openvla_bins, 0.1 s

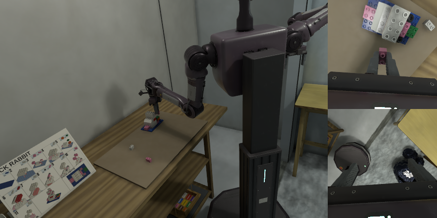R 844 -286 1497, 15 88 46, 98 -20 6, 110. L -47 17 1574, 15 87 46, 25 -48 84, 14. Base. Camera 864, -15 -88 -46

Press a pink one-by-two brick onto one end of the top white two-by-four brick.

128 128 128 128 128 128 255 122 125 130 124 106 116 15 128 128 128
